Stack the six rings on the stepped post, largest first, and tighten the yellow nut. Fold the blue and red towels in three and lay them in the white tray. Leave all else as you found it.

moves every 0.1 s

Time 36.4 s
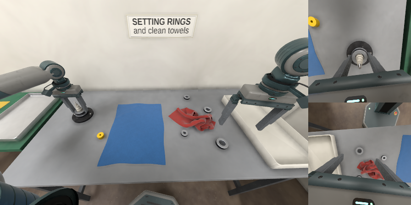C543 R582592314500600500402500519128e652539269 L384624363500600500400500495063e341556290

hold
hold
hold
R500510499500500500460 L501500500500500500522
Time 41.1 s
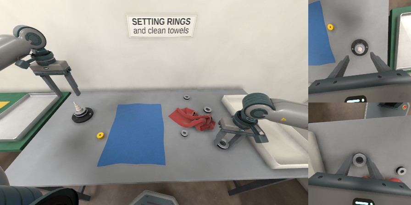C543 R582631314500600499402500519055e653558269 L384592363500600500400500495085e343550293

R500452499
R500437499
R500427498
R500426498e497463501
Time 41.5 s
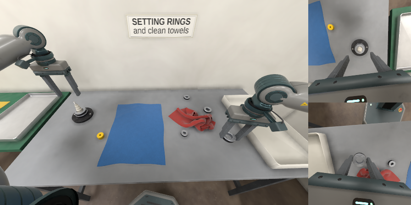C543 R582612314500600500402500519055e654551268 L384592363500600500400500495085e343550293

R500435498
R500449498
R500468499
R500483499
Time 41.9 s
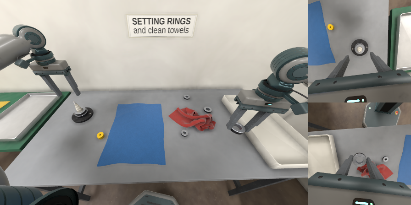C543 R582597314500600500402500519055e653541268 L384592363500600500400500495085e343550293

hold
hold
hold
hold
B499503504
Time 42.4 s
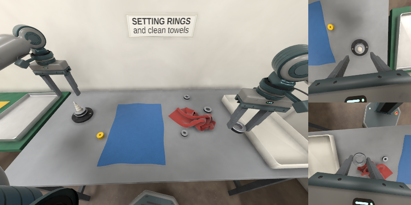C543 R582596314500600499402500519055e653541269 L384592363500600500400500495085e343550293

B496512515
B491524531
B486536546
B481545558
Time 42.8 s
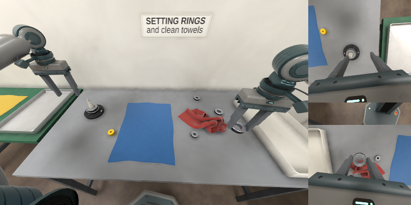C543 R581596314499600499402499519055e650540268 L383591363499600500400499495085e341549292

B478552566
B477554570
B478552569
B480548563
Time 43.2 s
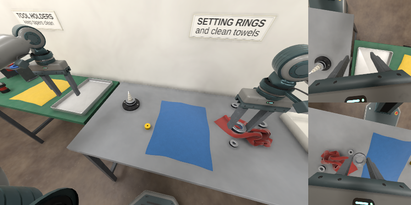C543 R582595314501600499402501519055e653541268 L384592363500600500400500495085e344549292

B483541554
B488531541
R503500499501500501500 B493519526
hold
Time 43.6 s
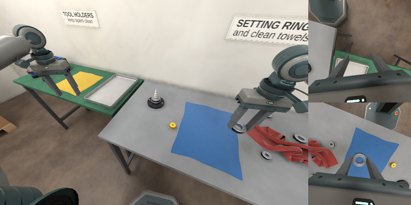C543 R583595314501600499402501519055e655541269 L385592363501600500400501495085e345549293

hold
hold
L499499498
hold
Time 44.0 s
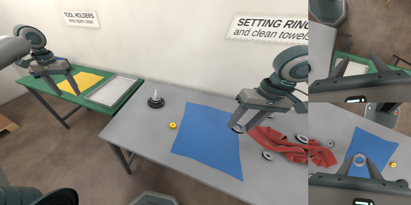C543 R582596314499600500402499519055e652541268 L384592363500600500400500495085e342549293

hold
hold
hold
R495493505
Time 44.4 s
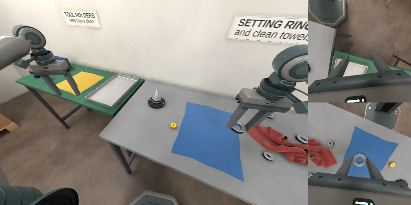C543 R582596314500600500402500519055e653541268 L384592363500600500400500495085e343550293

R486487512
R472483525
R461485537
R451490547e459488559
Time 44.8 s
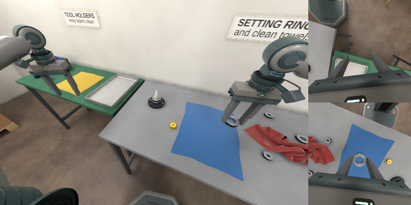C543 R575592321500600500402500519055e647538278 L384592363500600500400500495085e343550293

R445494552e452490562
R442498555e447492561
R440500556e443496559
R440502557e440497555
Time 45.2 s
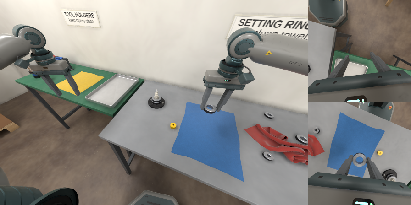C543 R557591338500600499402500519055e631535297 L384592363500600500400500495085e343549293

R440504557e437498551
R441505557
R441506557
R441507557
